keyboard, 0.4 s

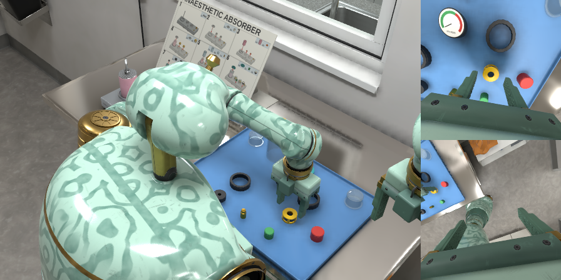R 311 632 491, 0 100 0, 55 0 -84, 110. L 201 940 829, 0 100 0, 71 0 -71, 56. Base. Camera 993, 0 66 75, 100 0 0

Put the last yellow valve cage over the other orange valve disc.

L> d1 f27 s1
